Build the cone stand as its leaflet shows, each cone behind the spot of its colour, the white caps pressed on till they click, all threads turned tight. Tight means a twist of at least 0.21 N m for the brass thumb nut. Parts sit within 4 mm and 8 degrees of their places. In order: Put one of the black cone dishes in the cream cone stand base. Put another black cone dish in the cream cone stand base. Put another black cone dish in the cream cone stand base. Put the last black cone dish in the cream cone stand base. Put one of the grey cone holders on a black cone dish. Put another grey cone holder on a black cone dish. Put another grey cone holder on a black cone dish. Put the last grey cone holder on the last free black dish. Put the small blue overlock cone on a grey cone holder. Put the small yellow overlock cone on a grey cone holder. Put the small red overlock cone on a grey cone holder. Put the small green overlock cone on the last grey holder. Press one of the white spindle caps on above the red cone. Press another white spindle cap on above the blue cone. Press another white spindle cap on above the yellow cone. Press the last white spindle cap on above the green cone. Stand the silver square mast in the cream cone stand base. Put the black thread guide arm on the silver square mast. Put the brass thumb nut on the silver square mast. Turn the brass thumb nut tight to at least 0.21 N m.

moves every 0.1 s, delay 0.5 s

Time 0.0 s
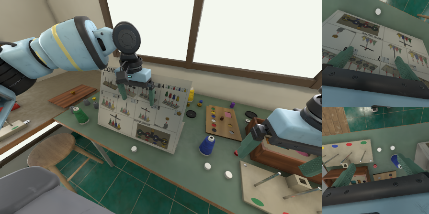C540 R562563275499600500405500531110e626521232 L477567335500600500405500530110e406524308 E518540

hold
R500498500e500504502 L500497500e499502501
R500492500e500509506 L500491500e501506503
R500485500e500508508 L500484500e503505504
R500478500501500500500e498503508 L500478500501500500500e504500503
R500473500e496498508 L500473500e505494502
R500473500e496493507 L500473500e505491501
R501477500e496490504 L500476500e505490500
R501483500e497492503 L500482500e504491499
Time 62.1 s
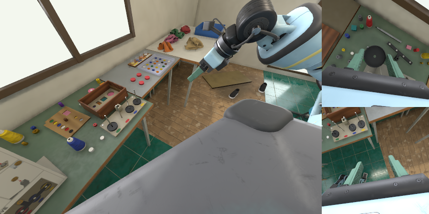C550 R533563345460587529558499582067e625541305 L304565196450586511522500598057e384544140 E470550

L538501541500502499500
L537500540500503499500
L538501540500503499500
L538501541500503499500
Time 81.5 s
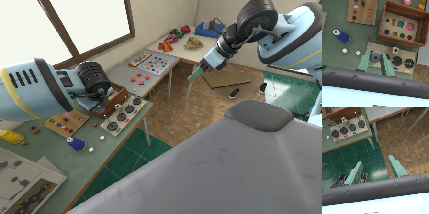C550 R533563345460587529558499582067e625541305 L429596326456587525549500587028e402534256 E470550

L499504501
L499507501
L500508501
L500507500
L500508500
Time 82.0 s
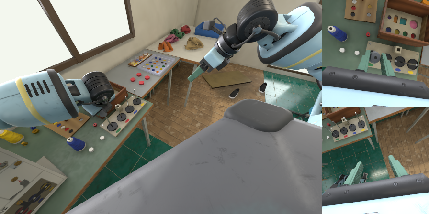C550 R533563345460587529558499582067e625541305 L429601327456586525549500587028e402538257 E470550

L499510500
L500519500e503507502
L500529500
L500539500
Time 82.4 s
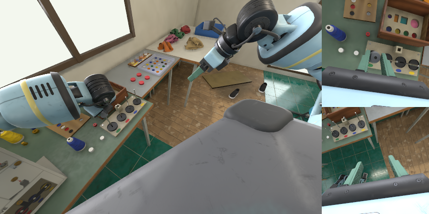C550 R533563345460587529558499582067e625541305 L429604327456586525549500587028e402539257 E470550

L500544500
L500539500
L500530500
L500520500
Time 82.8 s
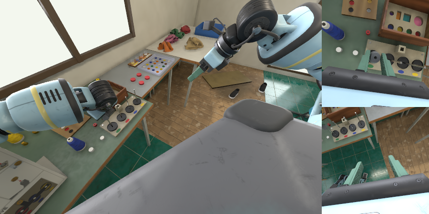C550 R533563345460587529558499582067e625541305 L429611327456586525549500587028e403542258 E470550

L500511500
L500505500
hold
hold
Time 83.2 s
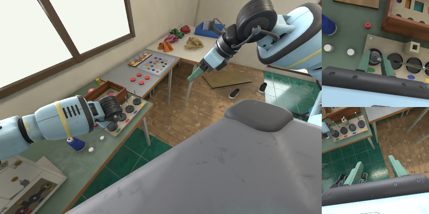C550 R533563345460587529558499582067e625541305 L429628327456586525549500587028e405552259 E470550

L500500500499500500514
hold
L500500500500500500500
hold
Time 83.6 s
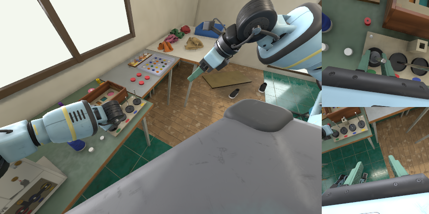C550 R533563345460587529558499582067e625541305 L429633327456586525549500587028e406556259 E470550

L500498500
L500487500
L500474500
L500459500e493474499
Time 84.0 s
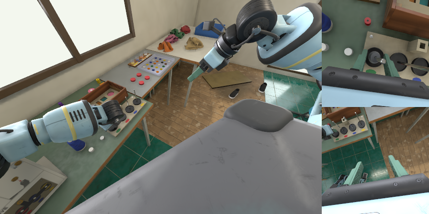C550 R533563345460587529558499582067e625541305 L429633327456587524549500587042e406556259 E470550

L500450499e493468498
L500445500e494468496
L500444500e496469496
L500445499e497470496
L500445499e499470496
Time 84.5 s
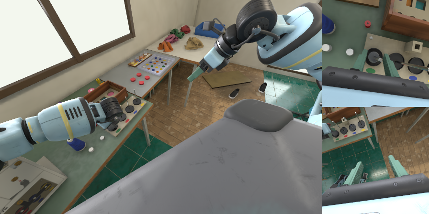C550 R533563345460587529558499582067e625541305 L429627327456587525549500587042e405552259 E470550

L500445500
L498446498500500500510
L490450490500498500500
L481456482500496500500
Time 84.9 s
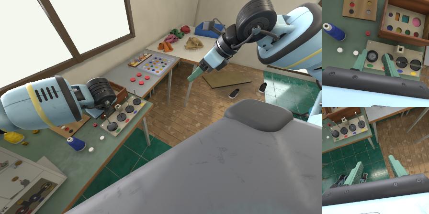C550 R533564345460587529558499582067e625541305 L429604327456587525549500587042e402539257 E470550

L470472472500494500500
L462487465500492500500
L459496462500492500500
L458499462499492500500
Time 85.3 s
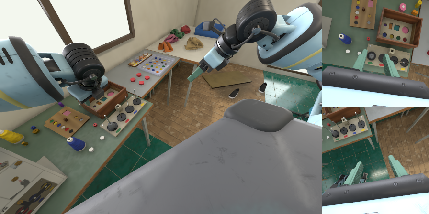C550 R533564345460587529558499582067e625541305 L428580327457587525549500587042e401526255 E470550

L458501462499492500500e473500461
L459501461500491500500
L460500460500491500500
L460501460499492500500
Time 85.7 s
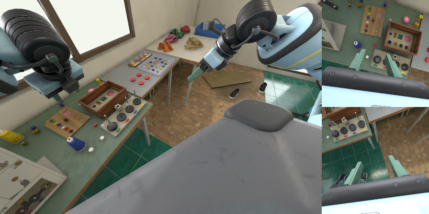C550 R533564345460587529558500582067e625541305 L416566315455587521542500591052e392520244 E470550

L461500460499492500500
L462500459500491500500
L463500458500491500500e488506454
L463500457500491500500e492506454
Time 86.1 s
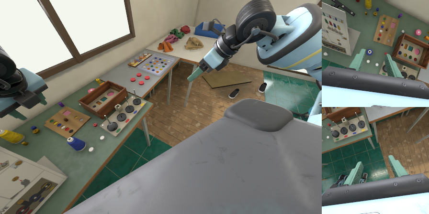C550 R533564346460587529558499582067e625541305 L398566299452587516530499595052e379521227 E470550

L464500456499491500500e494510454
L465499456500491500500e497511455
L465501456500492500500e500513456
L466501456500492500500e502514457
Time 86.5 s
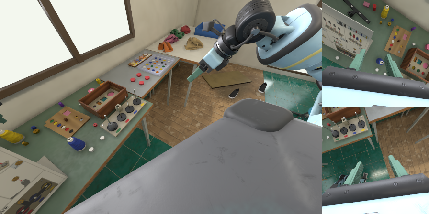C550 R533564346460587529558500582067e625541305 L381567281451587509518500598052e371524207 E470550

L467501455499491500500e505515460
L467500455499491500500e507515462
L468500454500491501500e509515462
L469500453500491501500
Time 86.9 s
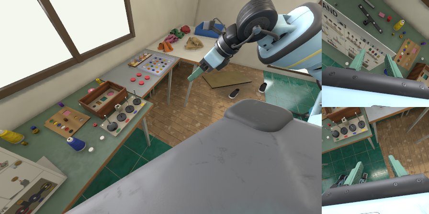C550 R533563345460587529558499582067e625541305 L365566261450587503505500600052e369528187 E470550

L470500452500491500500
L471500452500491500500
L472500452500492500500
L472501451500491500500
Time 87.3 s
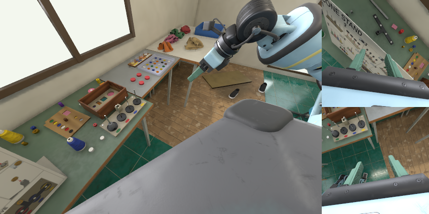C550 R533563345460587529558500582067e625541305 L350566241451587496492500600052e371534168 E470550

L473501451500491501500e514513478
L474500451499491501500e514513481
L475499451499491500500e512513484
L476500450500491500500
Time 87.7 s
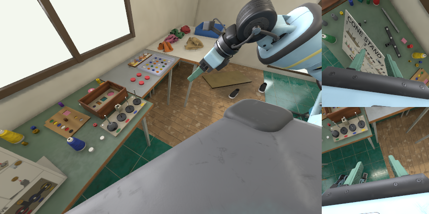C550 R533563345460587529558499582067e625541305 L337566220452587490478500598052e376541153 E470550

L477501449500492500500
L478500448500492501500
L479500448500491501500e509508491
L479500448500491501500
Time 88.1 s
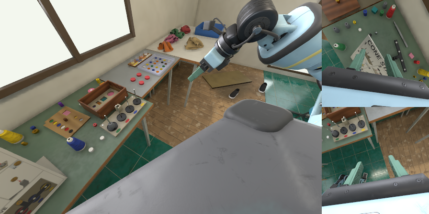C550 R533563345460587529558500582067e625541305 L326566198453587483466500594052e382546142 E470550

L480501448499491500500
L480503448499491500500
L481509451500492501500
L483520455500493501500e504504496
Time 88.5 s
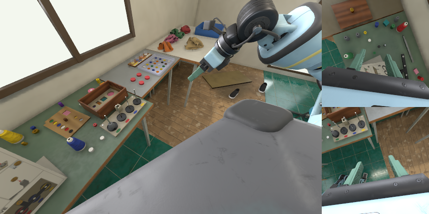C550 R533563345460587529558499582067e625541305 L316566175456587477454500589052e387550136 E470550

L488535469500495500500e507509495
L493547484500497501500e507511494
L496553495e509511493
L499556499e508510494
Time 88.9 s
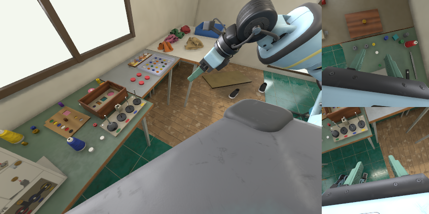C550 R533563345460587529558499582067e625541305 L307567153460587471442500582052e390552134 E470550

L500556501500500500500e506510497
L500556502e502509500
L500555502e501507501
L501552501e498507503
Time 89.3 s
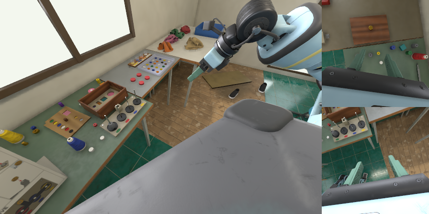C550 R533563345460587529558499582067e625541305 L301581138462587468436500577052e392555131 E470550

L500540500e497505504
L500528500e497505504
L500514501
hold
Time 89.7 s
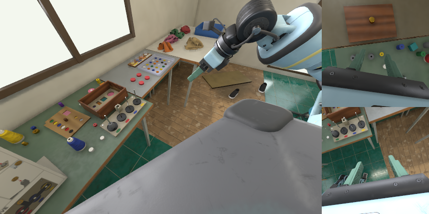C550 R533563345460587529558499582067e625541305 L301606138462587468436500577052e395559130 E470550

hold
hold
L502511499500499500500
L503522499
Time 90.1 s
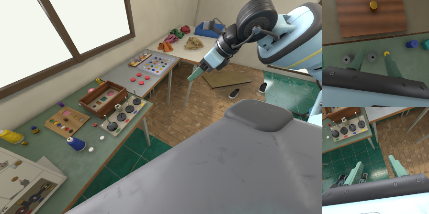C550 R533563345460587529558499582067e625541305 L301624138462587468436500577052e394561132 E470550

L502524499
L501521500500500500460
L501514500500500500460
L500506501500500500460
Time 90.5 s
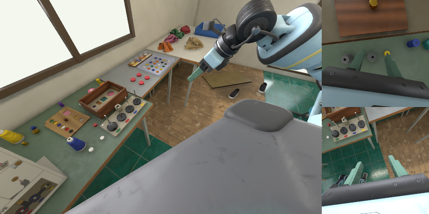C550 R533564345460587529558499582067e625541305 L301625138462587468436500577052e394562132 E470550

L500501500500500500471
hold
hold
hold
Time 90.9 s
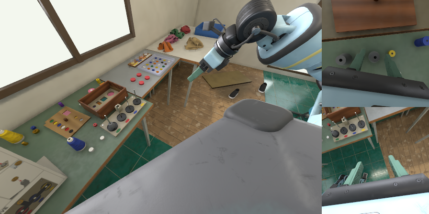C550 R533564345460587529558499582067e625541305 L302635137462586467435500576044e393562133 E470550

hold
L500489499e503502497
L500475499e507499493
L500461500e507495492
L500450500e507494492
L500446500
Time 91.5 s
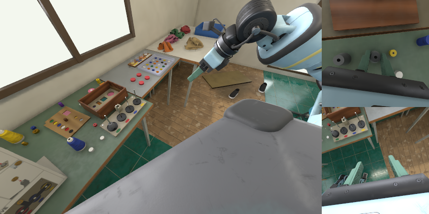C550 R533564345460587529558499582067e625541305 L302636138462586467435500576028e392562134 E470550

L500446499
L500445499e500491498
L500446499e497493501
L500446499500500500500e494491503
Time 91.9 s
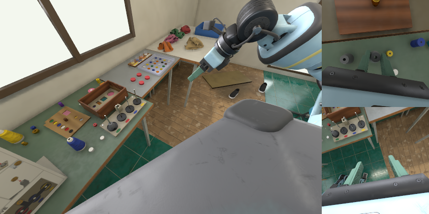C550 R533563345460587529558499582067e625541305 L302626137462587468435500576028e395562131 E470550

L500446500e492490505
L500446502e489489508
L501448507499501500500e487488510
L502455521499503500500e487487511
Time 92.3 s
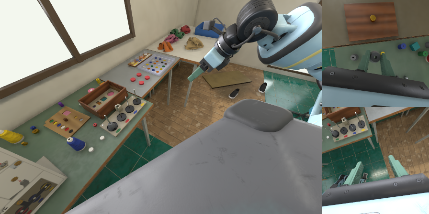C550 R533563345460587529558499582067e625541305 L302602137462587468435500576028e396558129 E470550

L504466535499505500500e487489512
L506480547500506500500e489493512
L507493552500507500500e490495512
L507499554500507500500
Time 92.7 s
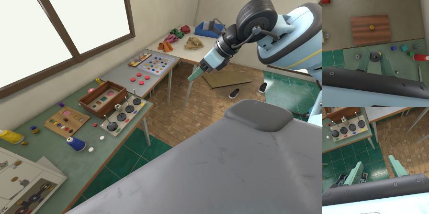C550 R533563345460587529558499582067e625541305 L302578138462587468435500576028e393554131 E470550

L507500555501507499500
L507500555500507499500
L507500555500507500500
L508500555500507500500
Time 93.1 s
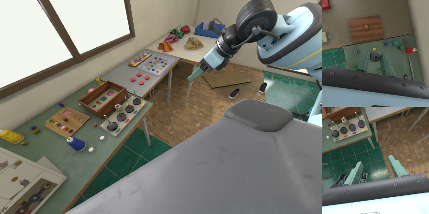C550 R533563345460587529558499582067e625541305 L304563152460586470440500580028e387549136 E470550

L509500554501507500500
L511500553501508500500
L513500553500508500500
L516500553500508500500
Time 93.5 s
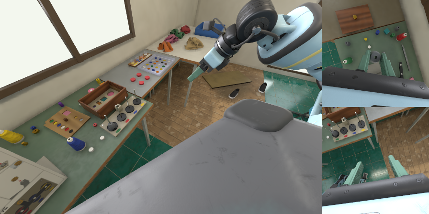C550 R533563345460587529558499582067e625541305 L307563176457587474449500586028e383546142 E470550

L518500552500507500500
L520500551500508500500
L522499550500508500500e491489527
L523499550500508499500e492488528
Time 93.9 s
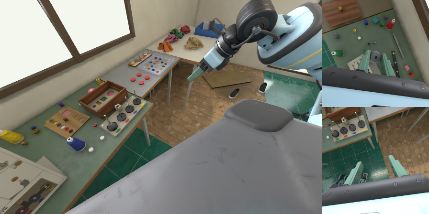C550 R533563345460587529558499582067e625541305 L311563200454586480459500591028e377542151 E470550

L523499550501508499500e493488531
L523501550500508500500e494490533
L524499549500508500500e496490534
L526500548500507500500e497492536
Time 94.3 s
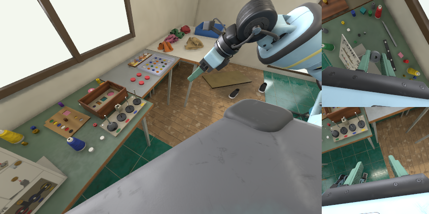C550 R533563345460587529558499582067e625541305 L318563223452586485470500595028e372538162 E470550

L528500547501508500500e499491535
L531501546500508500500
L533499544500508500500
L535501542500508500500
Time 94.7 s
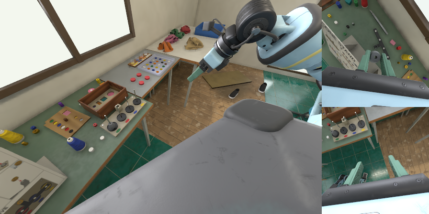C550 R533563345460587529558499582067e625541305 L329563245451587491482500598028e369533176 E470550

L536499541501508500500
L537499541500508500500
L537500540500508500500e510493537
L537500540500508500500e512493536
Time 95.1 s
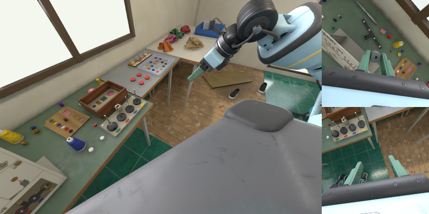C550 R533563345460587529558499582067e625541305 L341563266450587497493500600028e369529191 E470550

L538500539500508500500e514492535
L540501538500507500500
L541499537501507500500
L543499535501508500500
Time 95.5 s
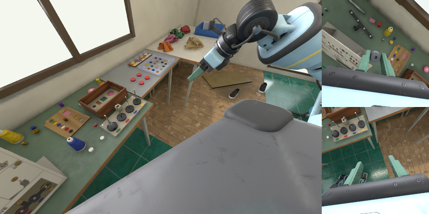C550 R533563345460587529558499582067e625541305 L357563284450587502505500600028e371527208 E470550

L544500532500508500500
L545500530500507500500
L547500530500507500500
L547501529500507500500
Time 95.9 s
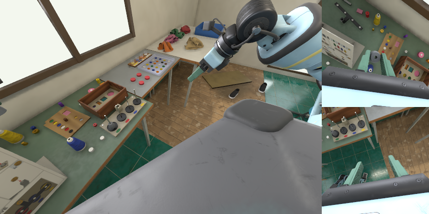C550 R533563345460587529558499582067e625541305 L373563301450587508517501599028e377524224 E470550

L547500528500507500500
L547500527501507500500
L548500527501508500500
L548502527500508500500
